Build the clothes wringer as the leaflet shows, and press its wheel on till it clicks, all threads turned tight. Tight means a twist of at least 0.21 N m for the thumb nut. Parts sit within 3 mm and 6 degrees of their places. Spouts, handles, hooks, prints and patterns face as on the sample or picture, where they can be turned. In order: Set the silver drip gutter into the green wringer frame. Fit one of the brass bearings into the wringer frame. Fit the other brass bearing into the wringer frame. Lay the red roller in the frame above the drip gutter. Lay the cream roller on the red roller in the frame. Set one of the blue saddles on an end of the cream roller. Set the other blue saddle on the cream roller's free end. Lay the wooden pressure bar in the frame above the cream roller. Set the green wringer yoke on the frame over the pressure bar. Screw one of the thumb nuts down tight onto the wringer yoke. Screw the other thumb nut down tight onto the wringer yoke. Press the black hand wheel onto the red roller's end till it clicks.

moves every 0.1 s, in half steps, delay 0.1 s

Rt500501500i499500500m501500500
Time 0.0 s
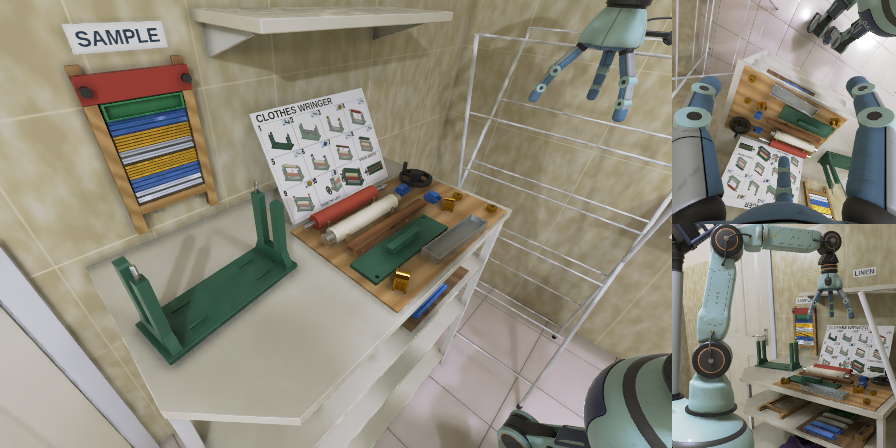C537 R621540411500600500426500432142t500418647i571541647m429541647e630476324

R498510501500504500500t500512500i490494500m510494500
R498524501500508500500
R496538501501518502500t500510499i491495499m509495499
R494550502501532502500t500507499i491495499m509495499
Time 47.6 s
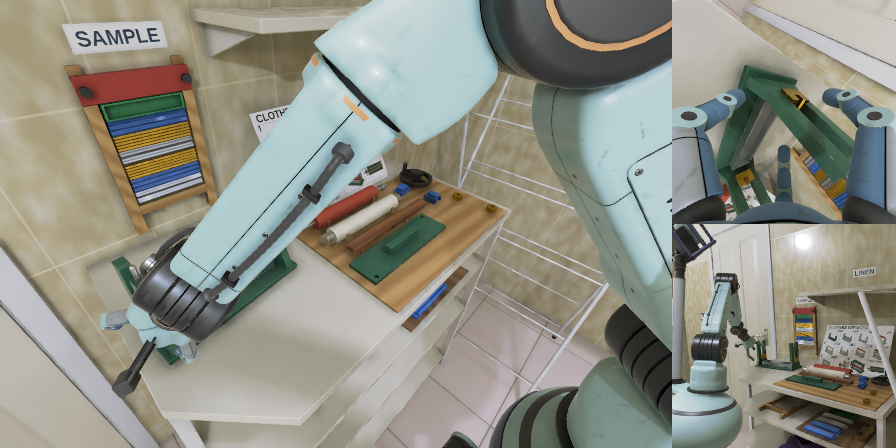C537 R437604327449576540443435551096t500444647i549528647m452528647e530496303

R573456508477528506500
R579470531469538509500
R581480550465546510500
R577490561462552510500
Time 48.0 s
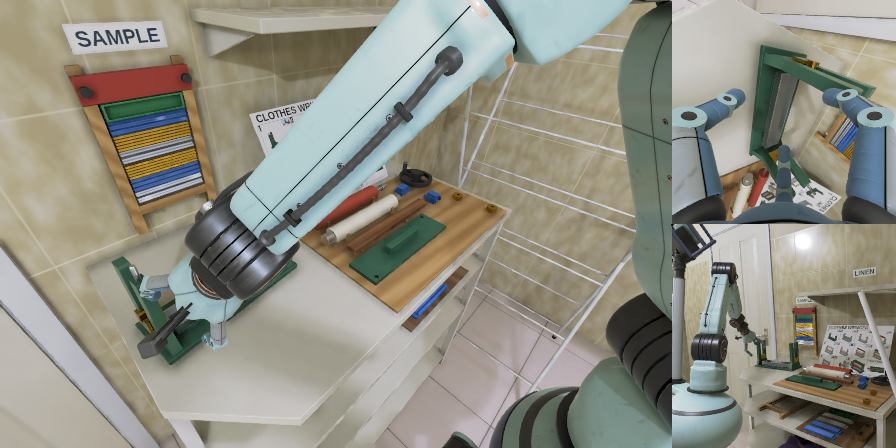C537 R453595330453580537461444573096t500444647i549528647m452528647e545486304

R572496568462554510500
R569500573463554509500
R568500576465556508500
R565498578467558506500
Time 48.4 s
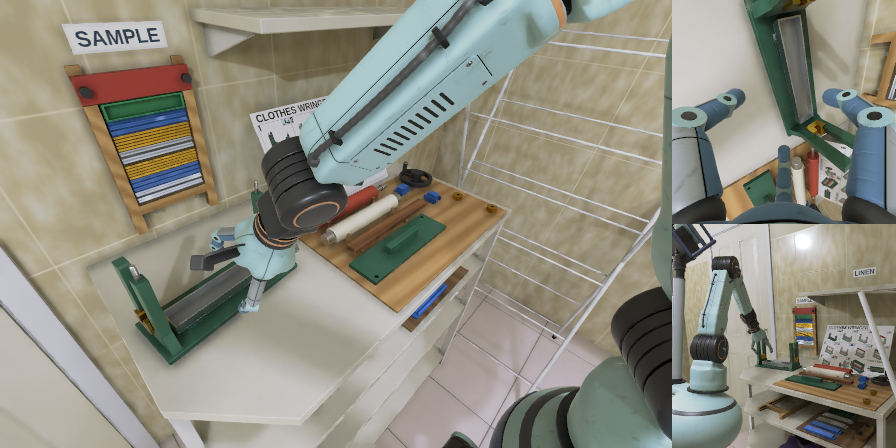C537 R469594345460586531500466594096t500444647i549528647m452528647e556482308

R564498580467558506500
R559498581468558505500
R559496583471560505500
R558496585471560505500
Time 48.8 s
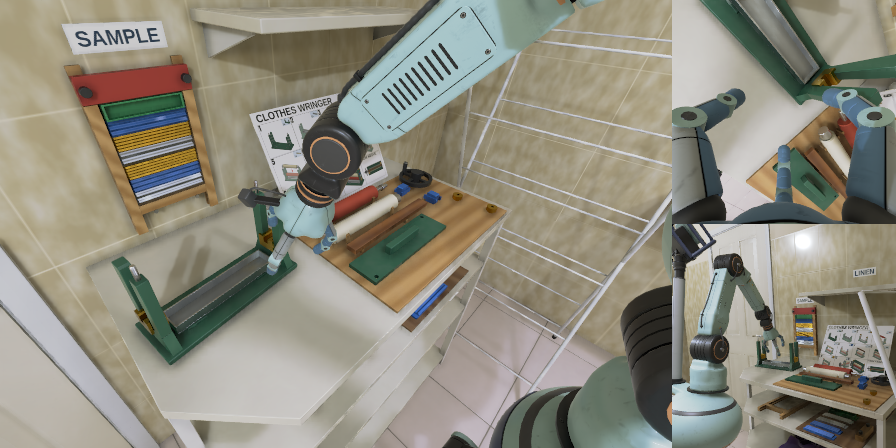C537 R483594363468591526542490590096t500444647i549528647m452528647e561481312

R556498586473560504500
R553500586474560500500
R552500587474562500500
R550502588477562500500
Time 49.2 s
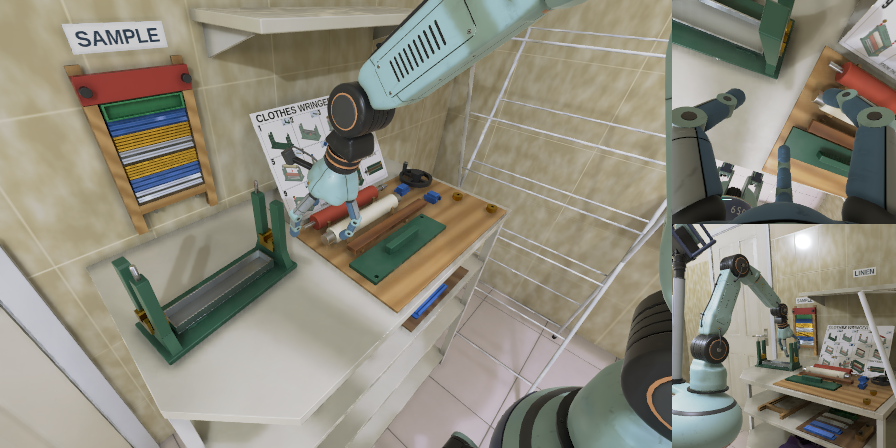C537 R496594382476595519578507562096t500444647i549528647m452528647e561482319

R546504589480562498500
R543506589480562498500
R538510585482562497500
R533514586483564495500
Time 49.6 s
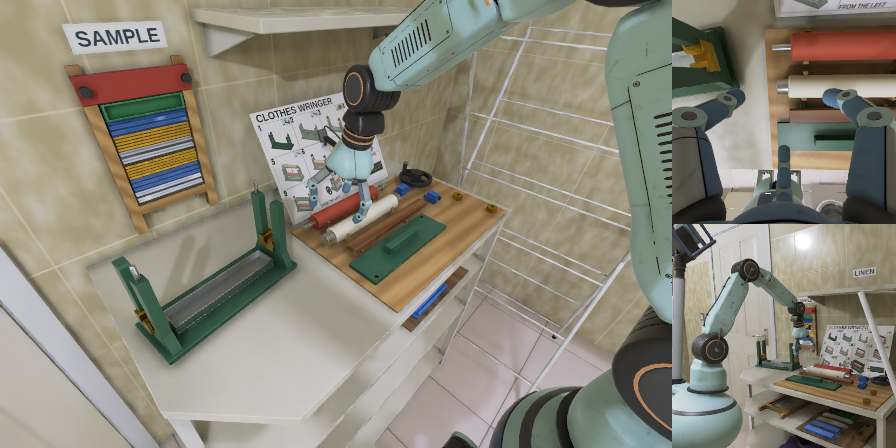C537 R506595401484598512597514518096t500444647i549528647m452528647e560488330

R527520588485564494500
R522524585487562493500
R516530584487564493500
R512534582489562493500
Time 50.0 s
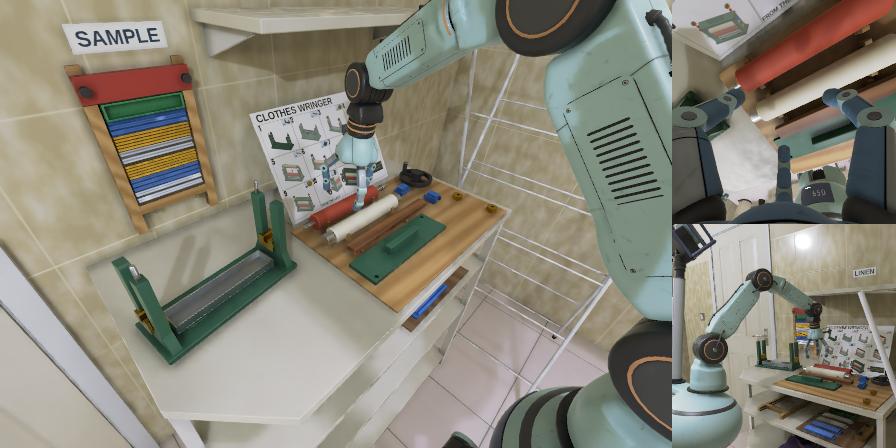C537 R512599420492600506595509469096t500444647i549528647m452528647e556498344

R506536575491556492500
R500536561494548492500
R498534545498536494500
R497528528499522496500
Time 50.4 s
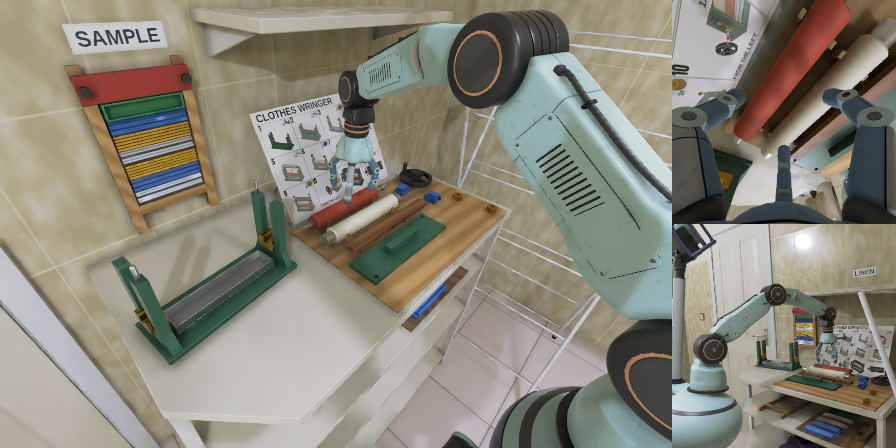C537 R514607434499600500575501434096t500444647i549528647m452528647e552515359

R498520514499512498500
R499510506
hold
hold
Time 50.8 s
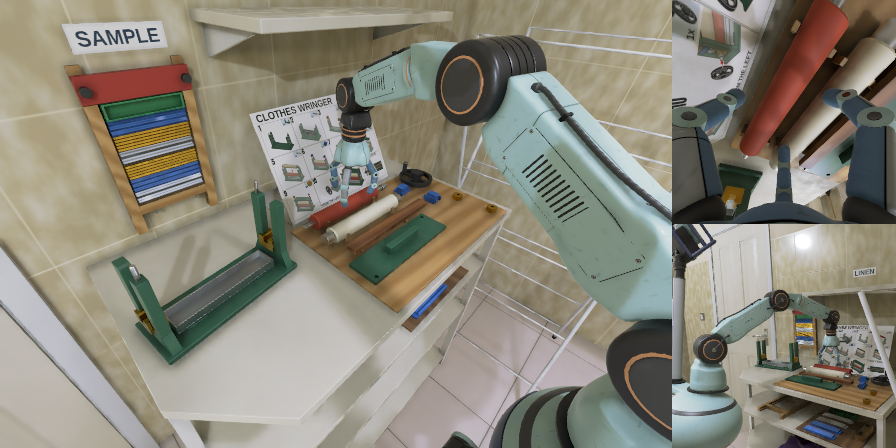C537 R514611437500600499569499428096t500444647i549528647m452528647e551522363

R500514500503500500500t500503500i496498500m503498500
R500532500
R502544499t500503500
R500544500501498502500t500501500i497498500m502499500
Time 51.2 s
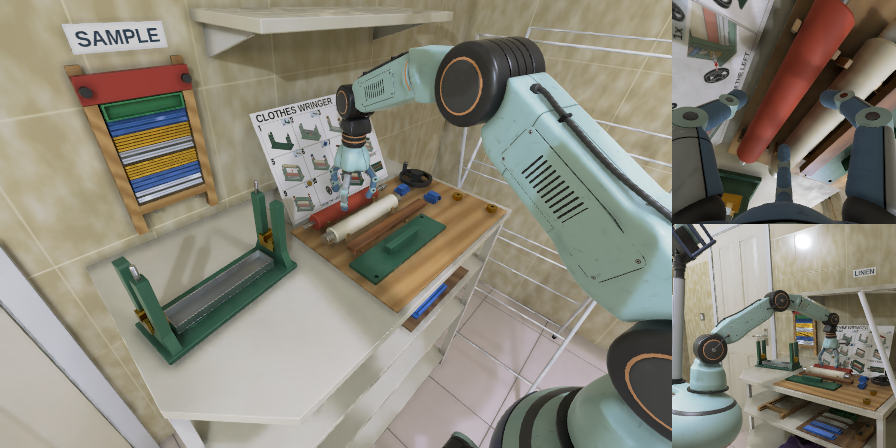C537 R514615437500600501569500428090t500446647i546527647m454527647e550523363

R500538500t500509499i486492498m514492498
R500528500t500503500i494497500m506497500
R500516500t500499500i504502500m497502500
hold
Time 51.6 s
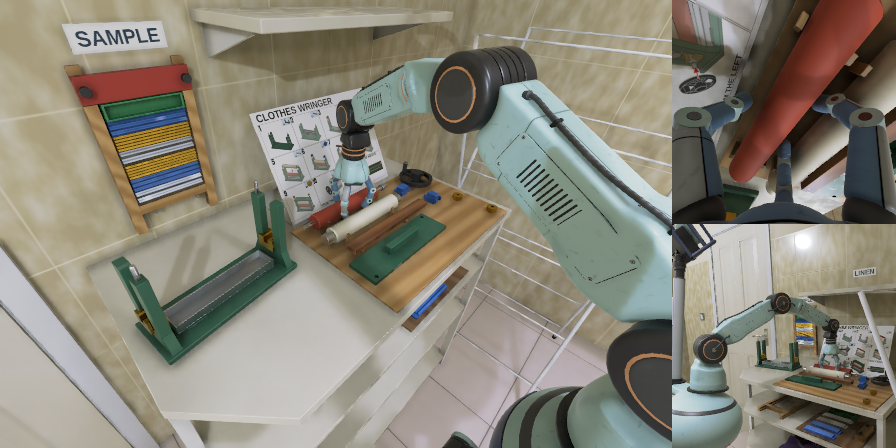C537 R514623437500600501570501429075t500451646i538522646m462522646e550526364

hold
Rm498501500
hold
Rt500510500i491495500m509495500
Rt500517501i491495502m509495502
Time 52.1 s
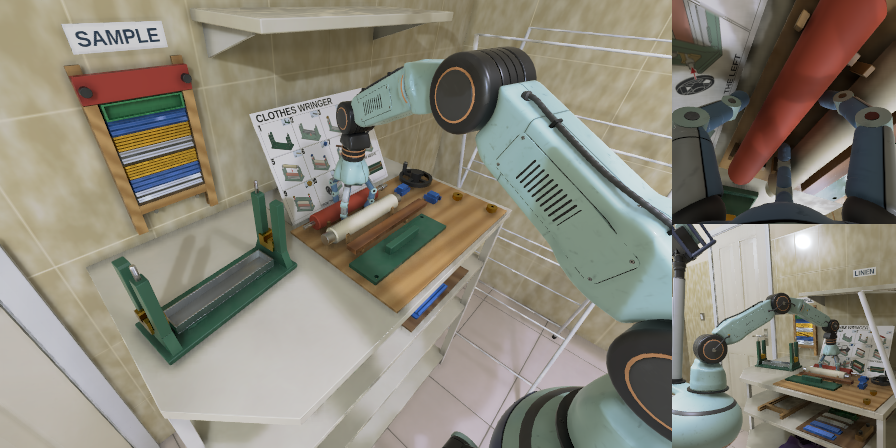C537 R514623437500600501570501429087t500449646i545526646m455526647e550526365

Rt500517500i492495502m509495502
Rt500513500i492495501m509495501
Rt500509499i490494500m510494500
Rt500513498i490494500m511493499
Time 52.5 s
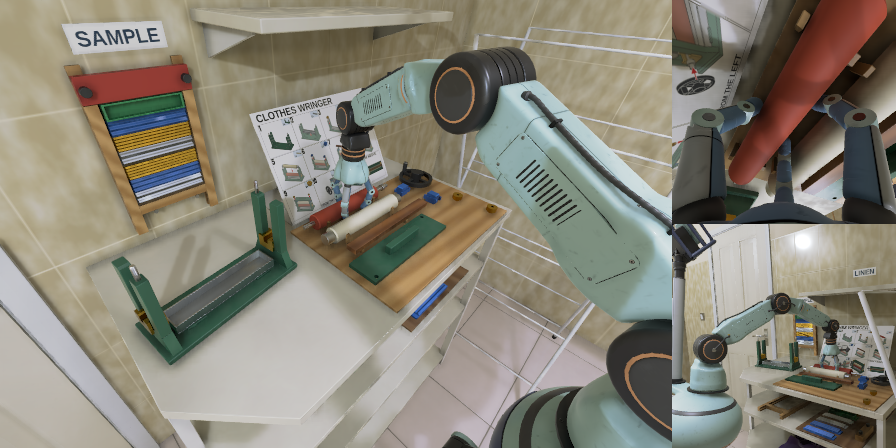C537 R514623437500600501570501429061t500465648i535521648m466520649e550526365

Rt500517497i490493500m511492499
Rt500520495i491493499
Rt500523492m508492498
Rt500524491i493492499
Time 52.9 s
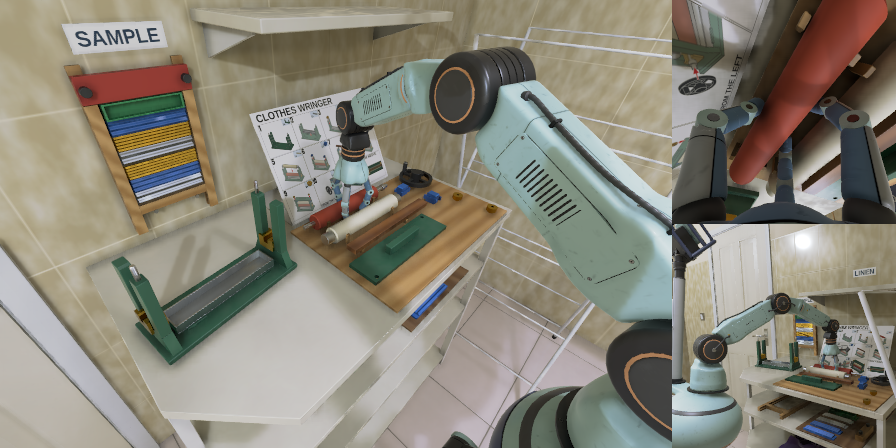C537 R514623437500600501570501429056t500467648i532521650m469521650e550526365

Ri494492499m507491498
hold
hold
hold
R503488497
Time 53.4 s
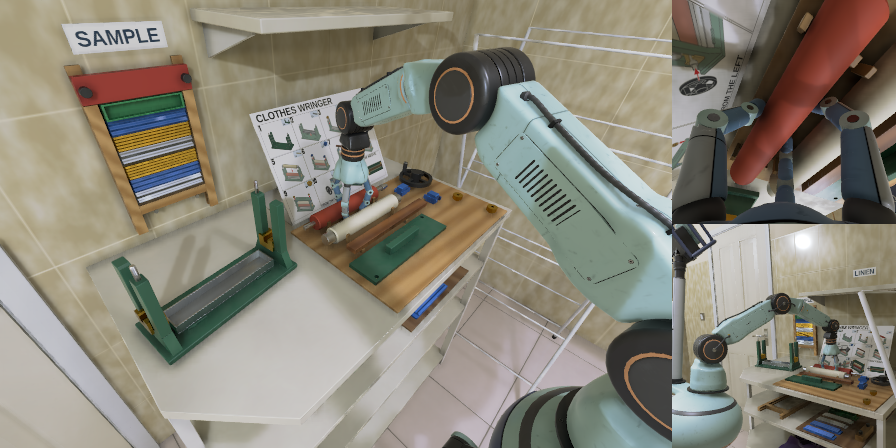C537 R513623438500600501570501429056t500468648i532522650m469521650e550526365

R503474497
R503462497
R505452496
R502446490500496500500
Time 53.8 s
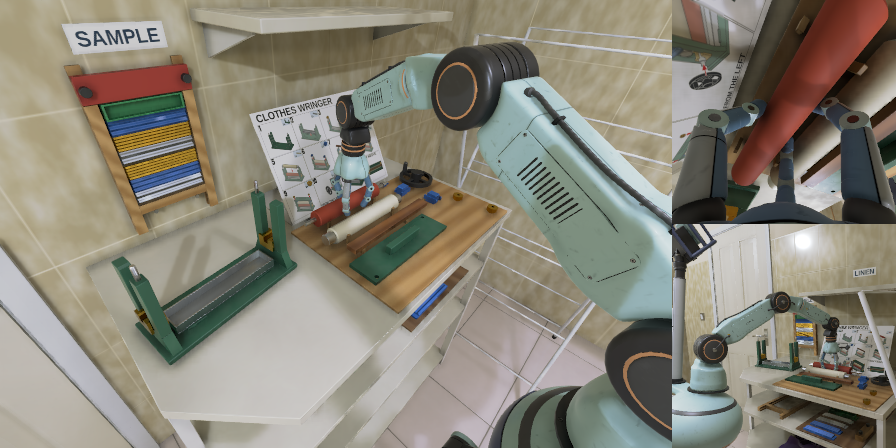C537 R514618437500600501570501429056t500470647i532523650m469523650e550524364

R499440480500488500500
R500436462500476500500
R502432442500464500500
R498434427500452500500
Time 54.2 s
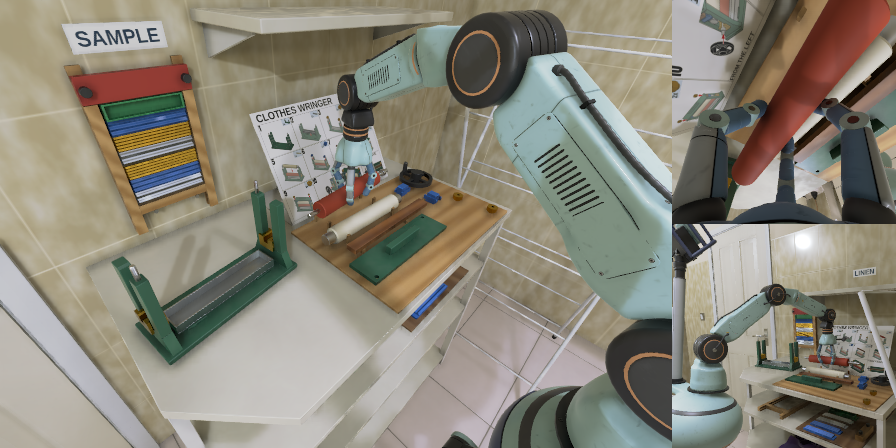C537 R514606431500600501579501438057t500470647i532524650m469524650e552515359

R495434420500444500500
R491438415499438498500
R488442418499436498500
R484448423499436498500
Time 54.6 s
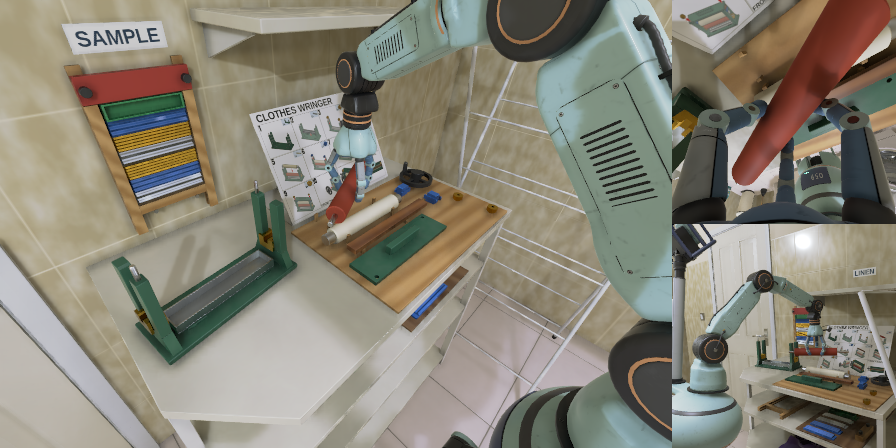C537 R512593414500600501597500477057t500471647i532524650m469524650e554500345

R481454428500436500500
R476458435500436500500
R471460439499436498500
R469464443499434498500
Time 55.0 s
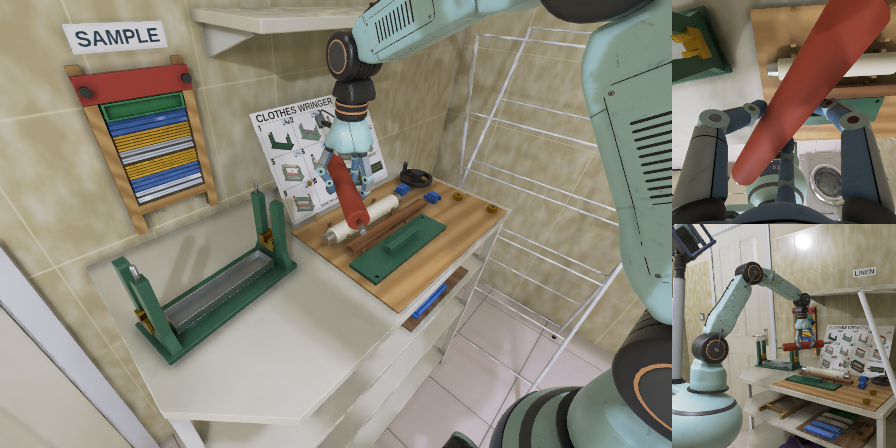C537 R508584399500600502597500526057t500471647i532524650m469524650e557491333

R466468445497434500500
R463470450497436500500
R460472453500436500500
R457476455500436500500
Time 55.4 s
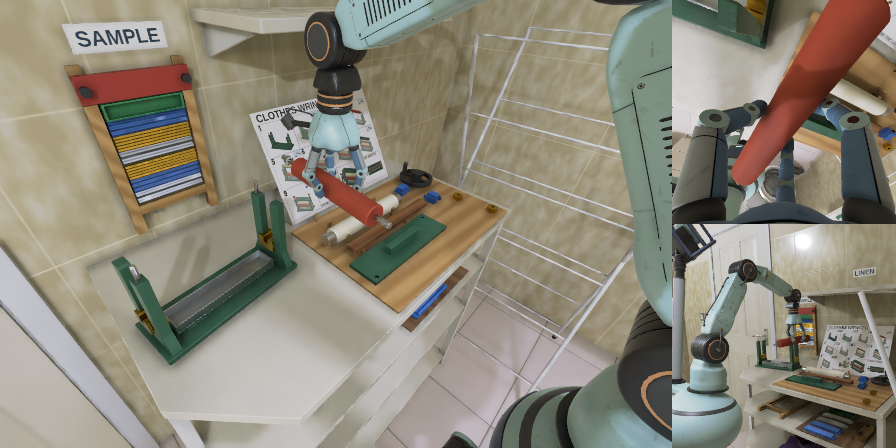C537 R500578387500600501573499569057t500471647i532524650m469524650e557487327

R455478457498436501500
R450480460498436501500
R449480462500436500500
R443482464500436500500
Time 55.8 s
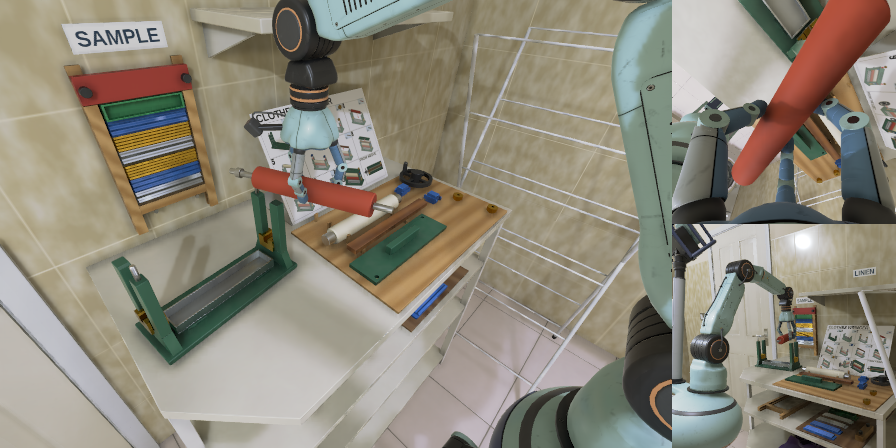C537 R489574378500600501532499595057t500471647i532524650m469524650e554487323

R440484464499436498500
R434488466499434498500
R430490467498434501500
R425492470498436501500
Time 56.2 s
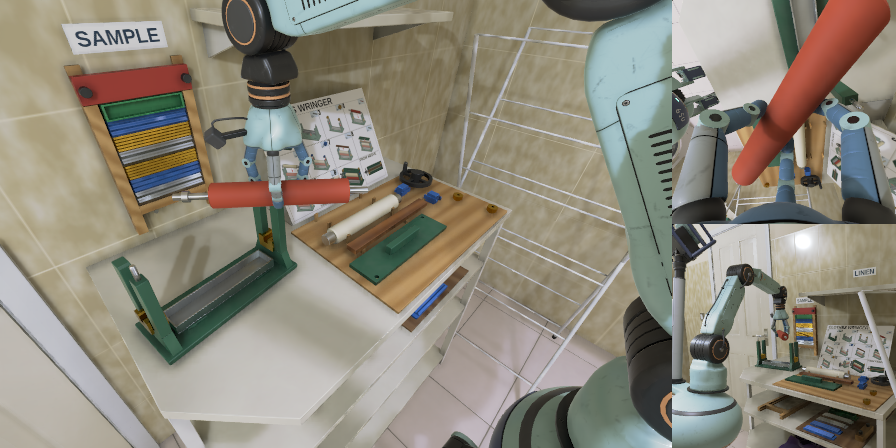C537 R475572370500600501483499598057t500471647i532524650m469524650e548490323

R422494473500438500500
R418500474500438500500
R417506477498442501500
R427514482498452501500
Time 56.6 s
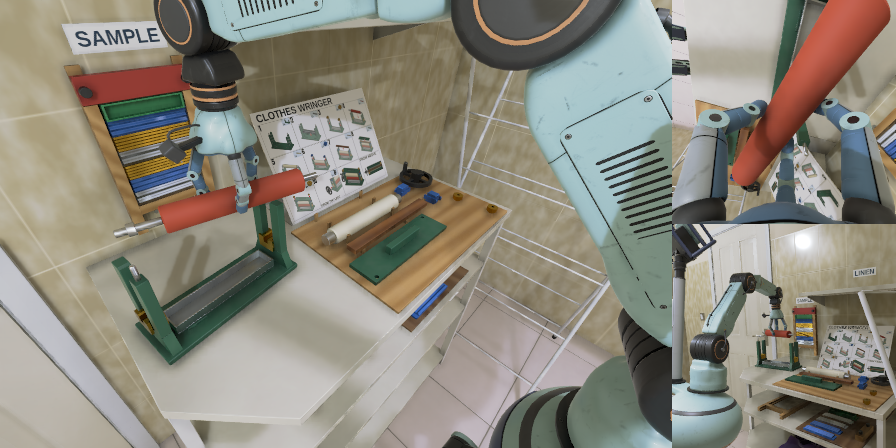C537 R458572365500600501440500580057t500471647i532524650m469524650e536498324

R439518485501462502500
R460520491501476502500
R478520495498488501500
R493514498498494501500
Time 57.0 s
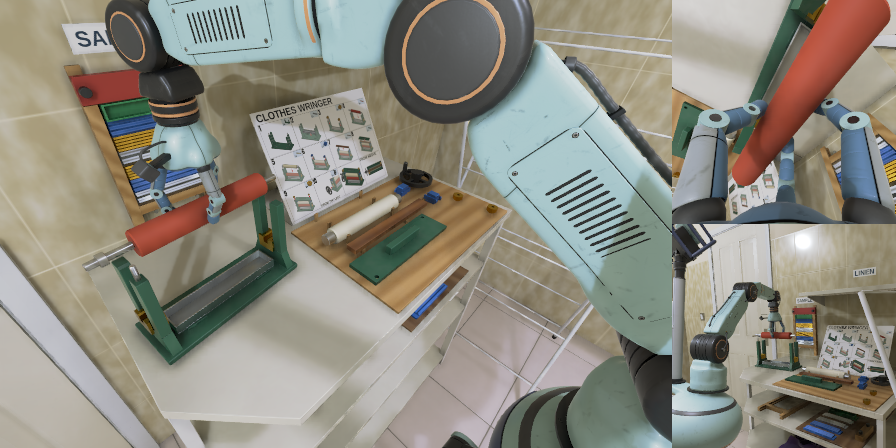C537 R446577362500600501422500563057t500471647i532524651m469524650e525508325

hold
hold
hold
hold
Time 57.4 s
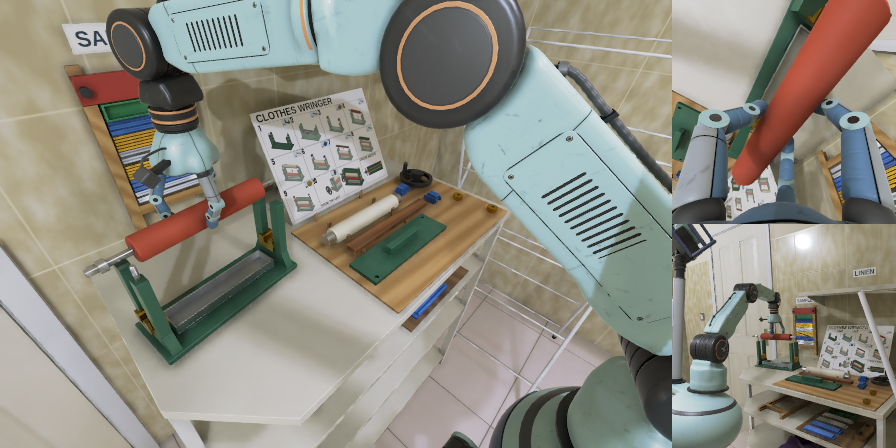C537 R445578362500600500421500561057t500471647i532524651m469524650e524509325

hold
R501514502
R500534503498502501500
R500554503
R501564502
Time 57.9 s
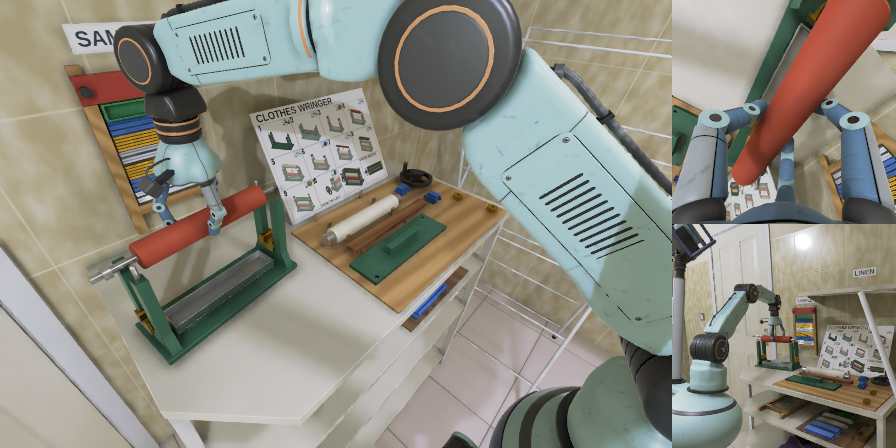C537 R445584362499600499421499562057t500471647i532524651m469524650e524510325

R502568499
R502564499
R502556499
R500544500
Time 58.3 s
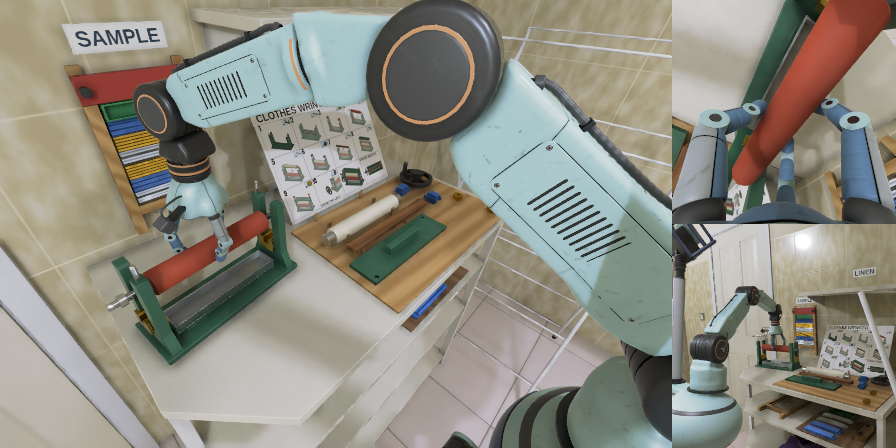C537 R445600362499600499421500562057t500471647i532524651m469524650e522513327

R500532500
R502524499
R502520499
R500520500
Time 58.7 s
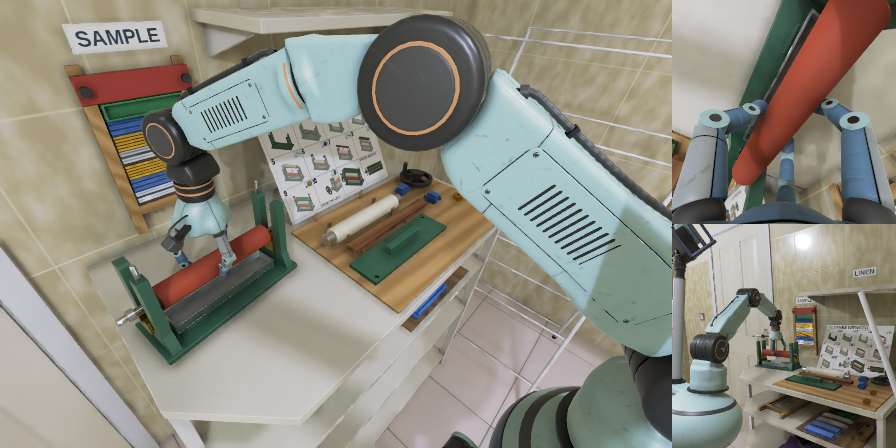C537 R445607362499600499421500562057t500471647i532524651m469524650e521515327

R500520500
R502518499
R502508499
Rt500498499
